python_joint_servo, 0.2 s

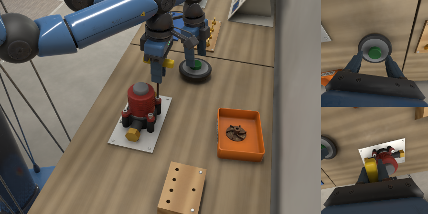R joints -48 31 69 0 -101 -136, 443 182 154, 0 0 -100, 6 -100 0, 22. L joints 29 11 85 6 -89 -41, 489 412 72, 15 -3 -99, 22 98 0, 66. Torso joints 831. Base. Camera 692 -474 711, -25 67 -70, 93 36 2
right.servo_j([-0.831, 0.546, 1.212, 0.001, -1.761, -2.368])
right.gripper.move(0.022)
left.servo_j([0.498, 0.195, 1.480, 0.104, -1.554, -0.711])
left.gripper.move(0.066)
torso.move(0.831)
base.move(0.000, 0.000, 0.000)

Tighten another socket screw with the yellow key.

right.servo_j([-0.831, 0.543, 1.205, -0.001, -1.751, -2.365])
right.gripper.move(0.000)
left.servo_j([0.497, 0.196, 1.477, 0.103, -1.553, -0.711])
